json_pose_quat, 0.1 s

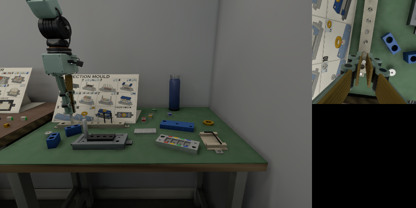R 775 -105 873, 0 0 -100, -100 2 0, 10. Base. Camera 97 -494 1089, 96 -1 -28, -1 -100 -1
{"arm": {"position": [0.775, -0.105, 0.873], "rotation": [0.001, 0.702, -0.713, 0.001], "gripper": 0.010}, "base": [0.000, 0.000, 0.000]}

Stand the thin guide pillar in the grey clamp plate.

{"arm": {"position": [0.775, -0.104, 0.889], "rotation": [0.001, 0.702, -0.712, 0.001], "gripper": 0.000}}
